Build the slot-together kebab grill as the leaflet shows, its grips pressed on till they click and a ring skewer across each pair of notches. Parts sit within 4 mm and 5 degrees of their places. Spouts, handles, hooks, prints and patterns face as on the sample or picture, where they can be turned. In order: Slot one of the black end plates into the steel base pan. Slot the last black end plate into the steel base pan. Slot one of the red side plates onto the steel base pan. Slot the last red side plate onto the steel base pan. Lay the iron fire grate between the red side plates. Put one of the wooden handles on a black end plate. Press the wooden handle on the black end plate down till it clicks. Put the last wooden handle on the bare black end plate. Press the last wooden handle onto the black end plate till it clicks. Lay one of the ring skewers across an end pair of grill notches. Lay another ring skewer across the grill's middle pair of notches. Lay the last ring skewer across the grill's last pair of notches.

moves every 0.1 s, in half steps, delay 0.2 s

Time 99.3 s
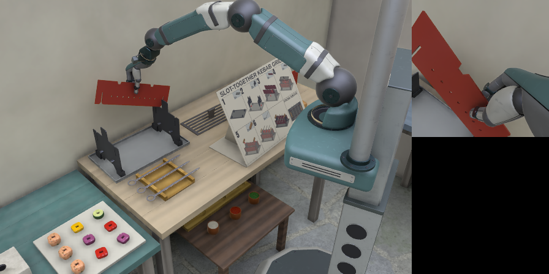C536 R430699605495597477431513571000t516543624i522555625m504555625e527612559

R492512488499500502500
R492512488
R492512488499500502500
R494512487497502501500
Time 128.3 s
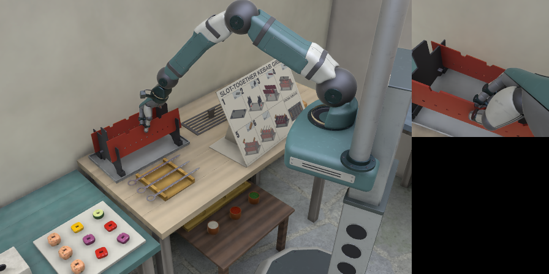C536 R440725578486591461448526581000t515538624i523549624m503553624e525610552

R502510501t508524489i497487493
R502512501
R503510499i498488494
R503508499i502493497
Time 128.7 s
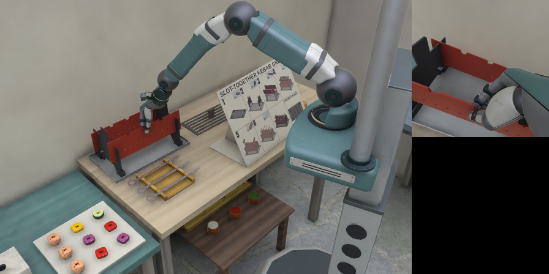C536 R440728578486591461448526581000t515538624i518549624m503553624e524612553

R502506501
R502506501
R502504501t508524489i501490496
R502504501
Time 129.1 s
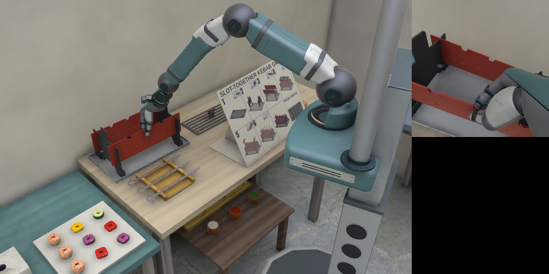C536 R440730578486591461448526581000t515538624i519550624m503554624e524613553

R502504501
R502506501i498489494
R502504501
hold
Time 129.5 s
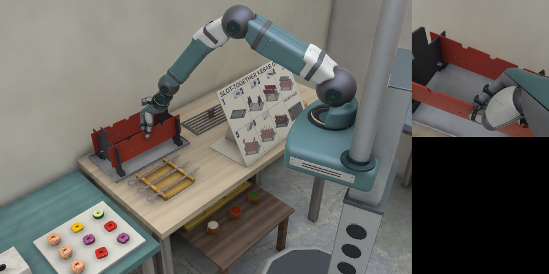C536 R440732578486591461448526581000t515538624i521549624m504554624e523614553

Ri501492497
R502498501
hold
R500494500t507524489i500490495
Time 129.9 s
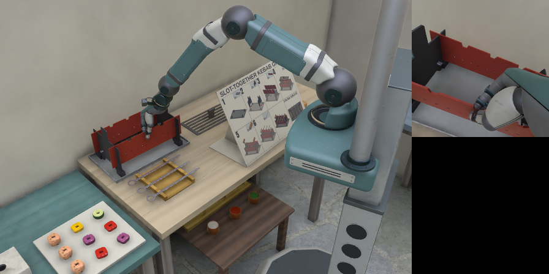C536 R440732578486591461448526581000t515538624i520550624m503554624e523614553

hold
R500496500500500500500
hold
R502500501t505517493i499493497m501492495
Rt501505498i500498499m500498499
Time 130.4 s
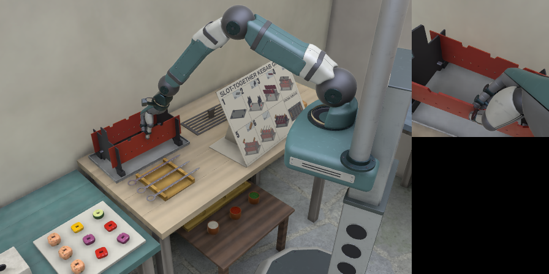C536 R440732578486591461447526581000t515538624i521549624m504554624e523614553

R502502501t500499500i500501500m500502500
Rt500497500i500504500m500504500
Rt500495500i500507500m500506500
Rt500492500i500513501m500509501
Rt500494500
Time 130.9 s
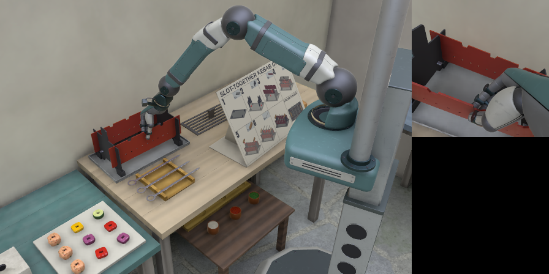C536 R440732578486591461447526581004t515535624i521552624m504556624e523615553

hold
hold
hold
hold
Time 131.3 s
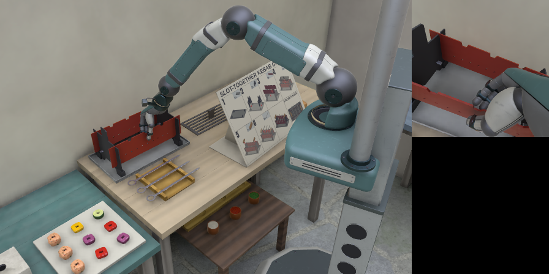C536 R440733578486591461448526581020t515529624i521564625m504564625e523615553

R500498500
Rt500501500
R500492500
R500484500
R500466500
R500456500
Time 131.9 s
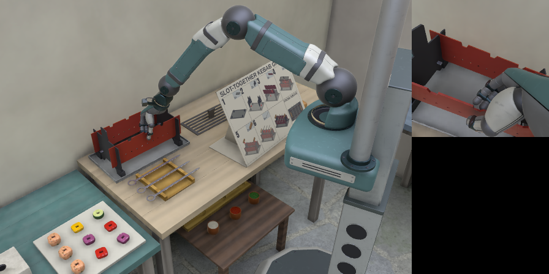C536 R440731578486591461448526581020t515529624i521564625m504565625e523614553

R500468500
hold
hold
R500500500
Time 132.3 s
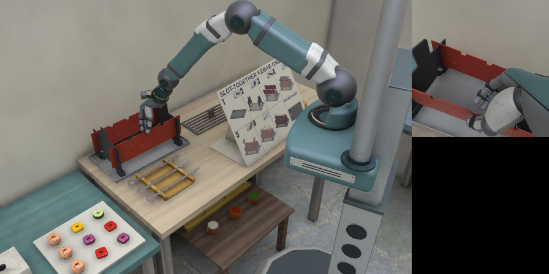C536 R440725578486591461448526581020t515530624i521564625m504565625e525610552

R502496501
R502484501
R504468501
R512448507501500498500
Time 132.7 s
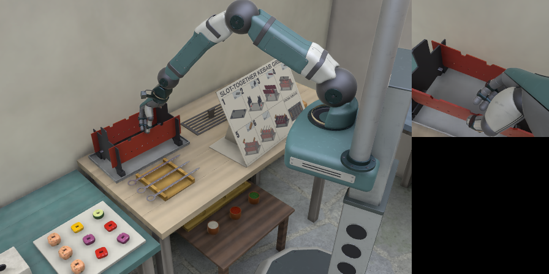C536 R441724578486591461448526581020t515530624i521564625m504565625e526609552

R529438515501498496500t500495500i500505500m501505500
R555442529505494493500
R578456544506492489500
R590480557507490486500
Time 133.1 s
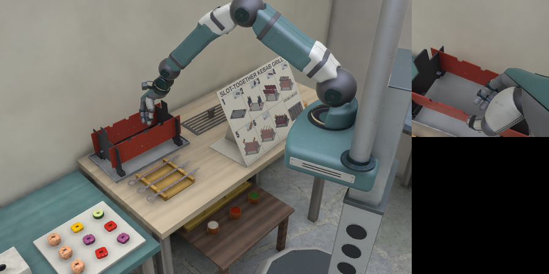C536 R445714581488592462447526581024t515528624i521566625m504567625e532600552

R593504565507490486500
R591522570506490485500
R587532575506490483500
R583540582506488485500
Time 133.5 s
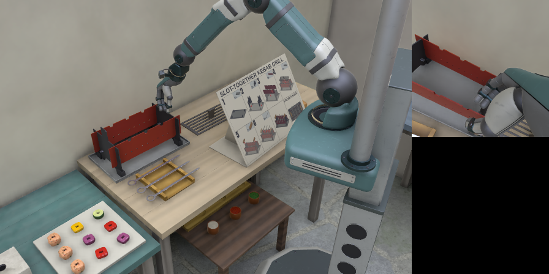C536 R464711593498594467444527579029t515525624i521569625m505569625e540595557

R578546584506488485500
R572548587503490486500
R567550591503490486500
R561550595503488486500
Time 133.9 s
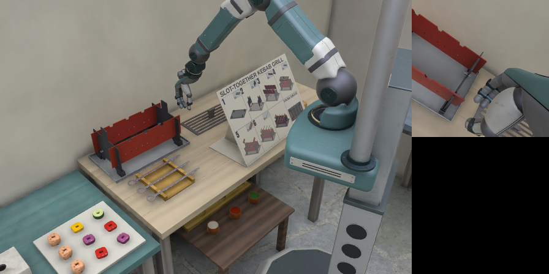C536 R481720609511595471441530575029t515525624i521569625m505569625e543599567

R557548598500488487500
R550546595500490489500
R543542591501490492500
R535536579501492492500
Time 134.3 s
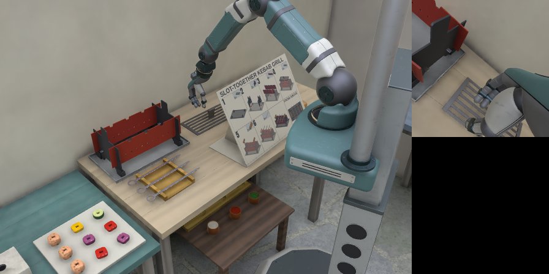C536 R493730629523593473439536571029t515525624i521569625m505569625e545610579

R527528565500494494500
R519520547500496496500
R512512530501496498500
R505506515
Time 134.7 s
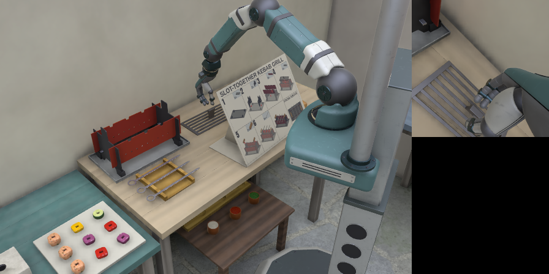C536 R500737644529592474437539567029t515525624i521569625m505569625e546621587

hold
R500500500500500500500
hold
R500504500
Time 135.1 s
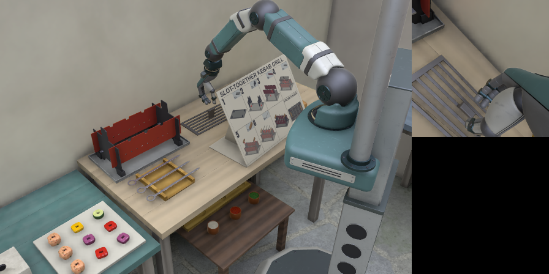C536 R501738647530592474436540566029t515525624i521569625m505569625e546622588

R501516498
R501532498
R501542498
R500544500
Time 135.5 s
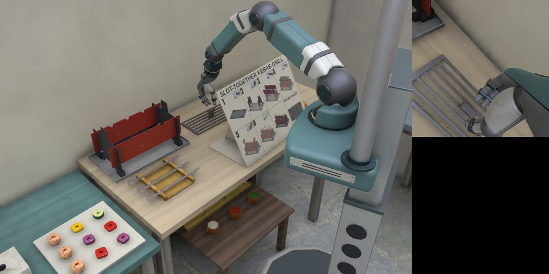C536 R501741647530592474437540566029t515525624i521569625m505569625e546625589

R500540500
R500532500
R500518500
hold
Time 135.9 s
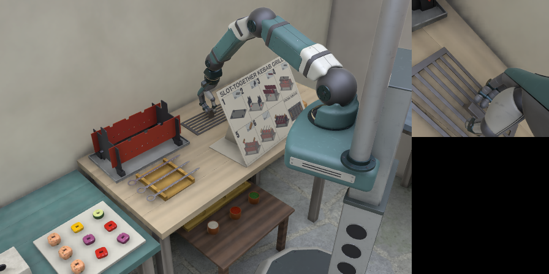C536 R501750647530592474437540566029t515525624i521569625m505569625e545631591

hold
Rt500504501i500497501m500495500
hold
Rt500504500i500496500m500495500
Rt500506500i500494500m500495500
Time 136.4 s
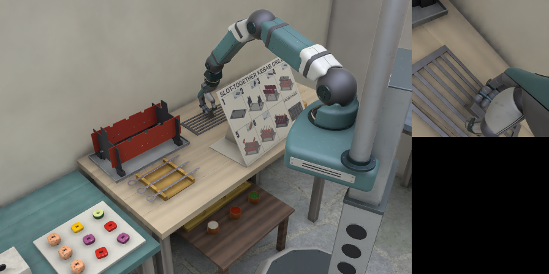C536 R501750647530592474437540566027t515526624i521568625m505567625e545631591

Ri500494500m500495500
Rt500504500i500495500m500495500
Rt500500499i500494500m500495500
Rt500499500i500494500m500495500
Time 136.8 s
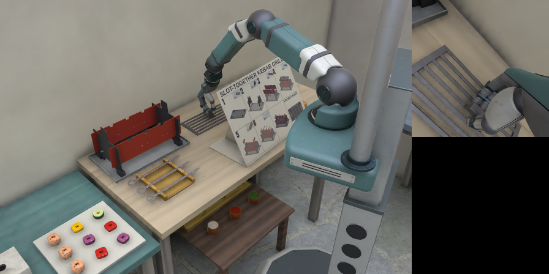C536 R501750647530592474437540566015t515531625i521561626m505561625e545631591

Ri500494500m500495500
Ri500498499m500495500
Rm499497500
R501500498t501511497i499492497m500498498
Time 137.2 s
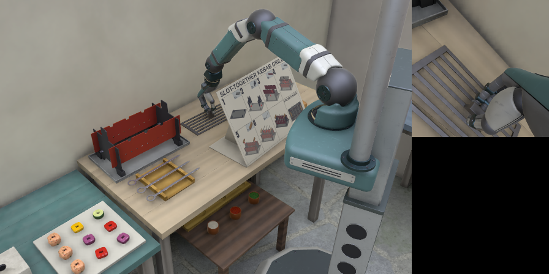C536 R501750647530592474436539566011t515530625i522556626m505556626e545631591

Rt502519494i499487496m500495497
Rt503524491i499484494m501493496
hold
Rt502522492i498484493m500493496
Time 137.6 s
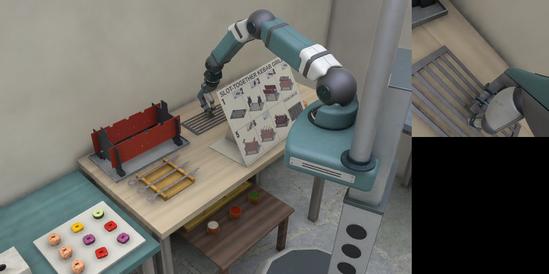C536 R501750647530592474436539566008t515532624i521555626m504555625e545631591

hold
hold
hold
R500484500
R500466500
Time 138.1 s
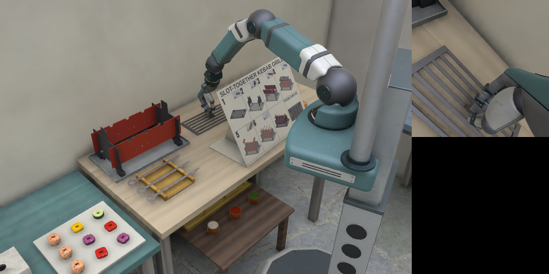C536 R501750647530592475436539567007t515532624i522555626m504555625e545631591

R500442500
R500422500
R494398498
R488384493500500500500
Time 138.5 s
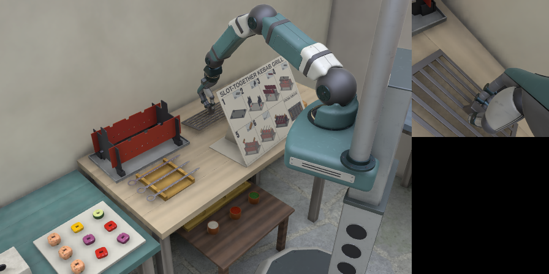C536 R501741646530592474436539566006t515534624i522555626m504555625e546624589

R478376485501500503500
R470378476501500503500
R458384465500500504500
R443394453502500507500
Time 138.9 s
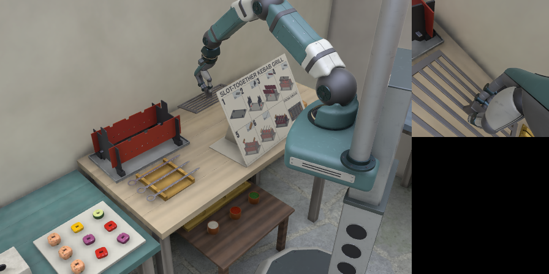C536 R497717644529593475436538567006t515534624i522555626m504555625e549609581

R428410441501502509500
R419430431501502509500
R410452426500500511500
R405468422500500511500
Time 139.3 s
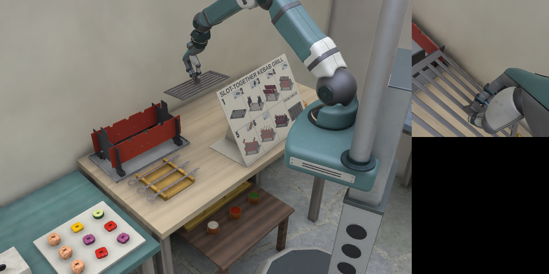C536 R483699632523594476434533568006t515534624i522555626m504555625e547599571

R402480419500500513500
R403490417500500513500
R403496417499500515500
R402498419499500515500
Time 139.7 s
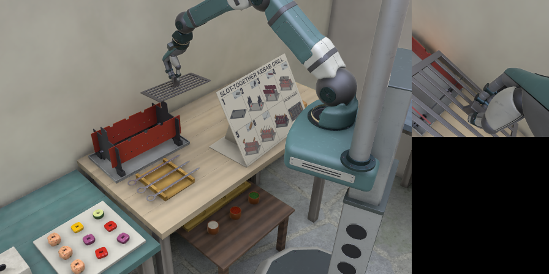C536 R463695616515596477432527568006t515534624i522555626m504555625e541598563

R404498420497500514500t502520493m501491496
R411498424497500514500
R422496435498500512500
R437496447497500509500
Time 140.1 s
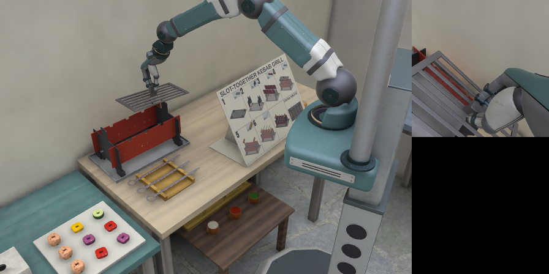C536 R441695598505597475429521567006t515534624i522555626m504555625e533602557

R455496460497500508500
R470496472
R484494486499500504500
hold
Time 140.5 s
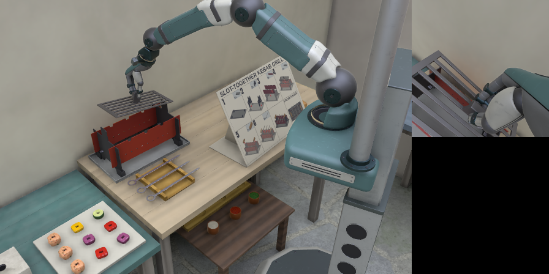C536 R432696590502597474428519567006t514534624i522555626m504555625e529606554

hold
hold
R504492501502504507500
R506490502502506511500
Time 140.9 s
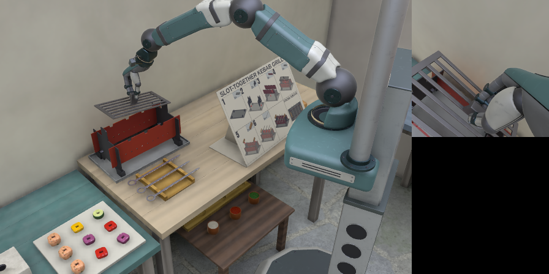C536 R431696590501597474428519567006t514534624i522555626m504555625e529606553

R508488501501506513500
R506488502501506513500
R506490502501508513500
R506490502501506513500
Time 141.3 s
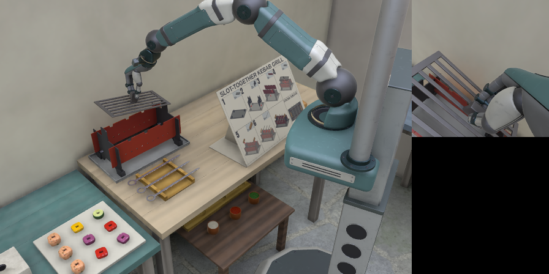C536 R432695591491597475430512570006t514534624i522554626m504555625e531602553

R508490501501506513500
R506488502501506515500
R506488502501506515500
R506490502501506513500
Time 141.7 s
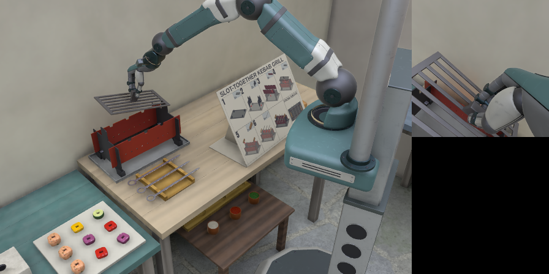C536 R432694592481595477433504574006t514534624i522554626m504555625e534599552

R508490503501506513500
R508490501501506513500
R504492500501504509500
hold
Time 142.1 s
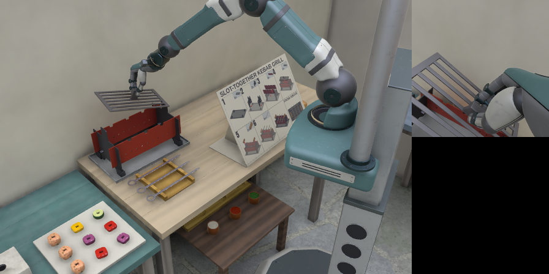C536 R433692592471593479436497577006t514534624i522554625m504555625e536596551

hold
R498498499502498501500
R496502499
R497514497
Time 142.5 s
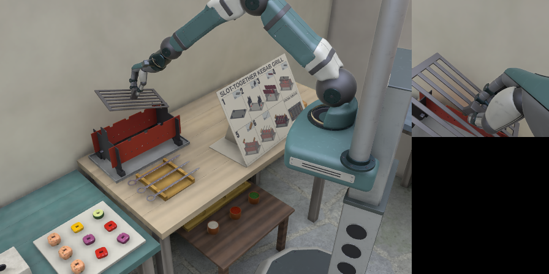C536 R433693592469593480436496577006t514534624i522554625m504555625e536596551

R499524497t504520493
R501528498
R501526498
R501526498
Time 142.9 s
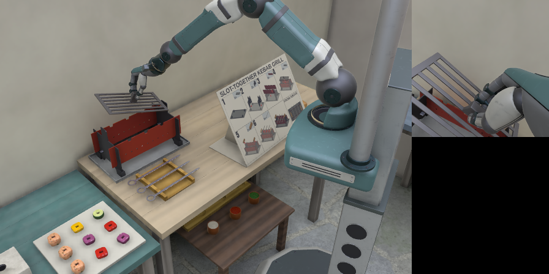C536 R432698592469593480436495577006t515534624i522554625m504555625e534599552

R503526499
R503524497
R507522492
R513522488
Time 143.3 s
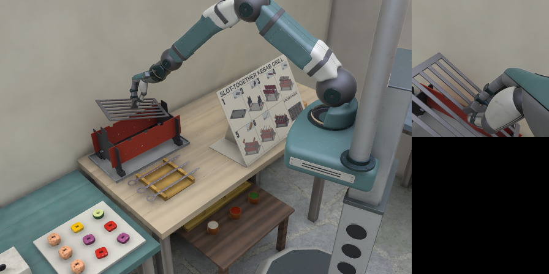C536 R433704592469593480436495577006t515534624i522554625m504554625e532602553

R514522486499500502500
R508524490
R501526498500500500500
R495526502498498493500
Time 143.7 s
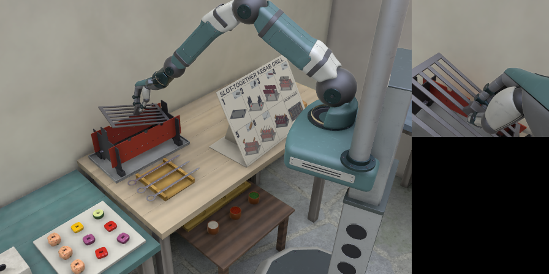C536 R434710590469593480436495576006t515534624i522554625m504554625e531603553

R492526504498496489500
R490526503498496489500
R490526503496496488500
R490524503497496486500
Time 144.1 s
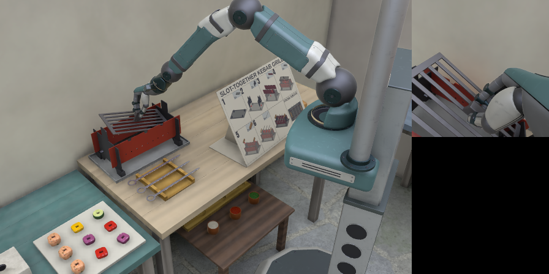C536 R433717590476594478434500575006t515534624i522554625m504554625e527609555

R493520502497496486500
R496520500497496486500
R497518501496498488500
R499510502496498492500
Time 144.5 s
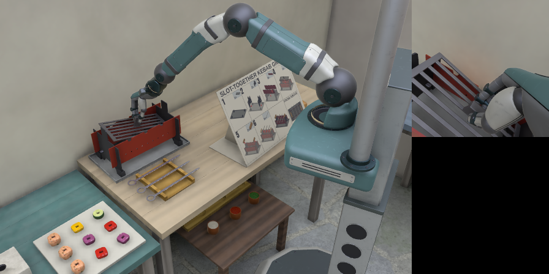C536 R432723591487596475432510573006t515534624i522554625m504554625e524615556

hold
hold
R503500499
R503504499502498501500
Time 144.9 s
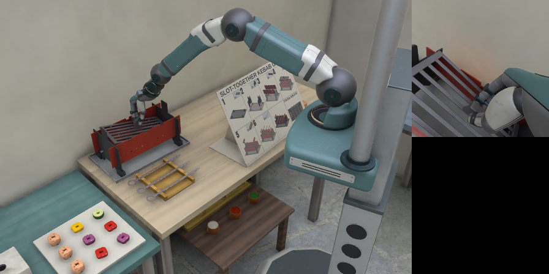C536 R432725591490596474432513572006t515534624i522554625m504554625e523617557

R503508499503496499500
R503506499t502521492
R503510499
R500512500
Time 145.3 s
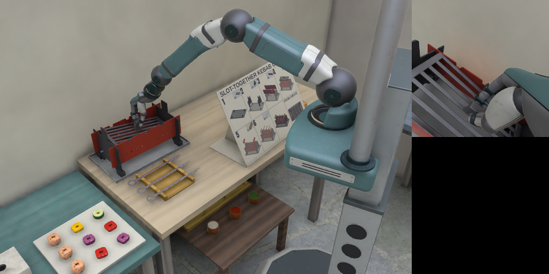C536 R432727591492596474431513571006t515534624i522554625m504554625e522619557

R496516499
R495518496
R495522496
R495522496499500502500
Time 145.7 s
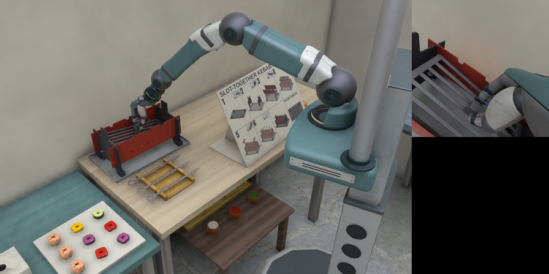C536 R432731590491596474431513571006t515534624i522554626m504554625e521622557

R493522495
R493520495
R496512494
hold
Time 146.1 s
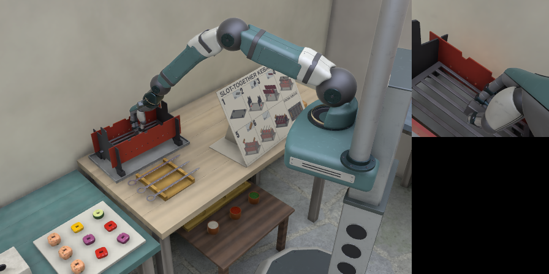C536 R430737590491596474431513571005t515534624i522555626m504553624e519626558

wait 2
R500496500
hold
Rm500495497
hold
R500496500
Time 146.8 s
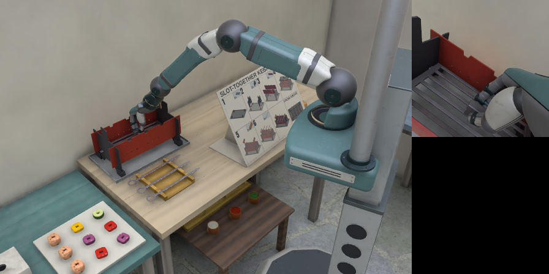C536 R430737590491596474431512571005t515534624i522554625m504553623e519627557

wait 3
R501500498t501515495i499489495m500496499
Rt500504499i500497499m500499500
R500502496t500499500i500501500m500501500
Rt500497500i500503500m500503500
Rt500495500i500506500m500506500
Rt500491500i500515500m500511501
Rt500494500i499511500m500511501
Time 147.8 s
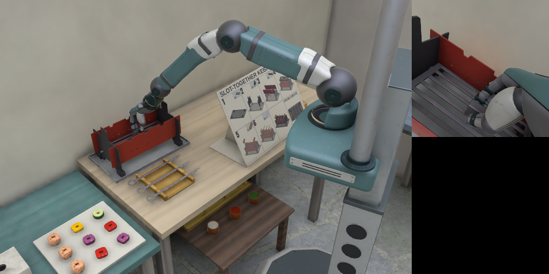C536 R430737590491596474431512571010t515531624i522556626m504555624e519627557

Rt500498500i499507500
Ri499501500m500503501
hold
hold
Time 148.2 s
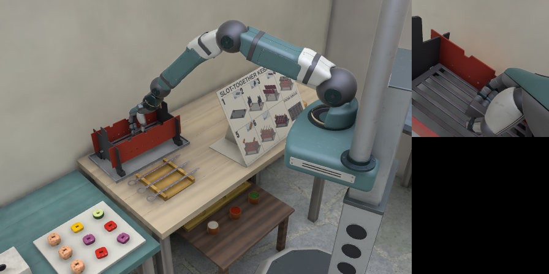C536 R430737589491596474431512571027t515526624i521568626m504567625e519627557

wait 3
R500498500
R500492500
R500480500
R503460499
R503448499
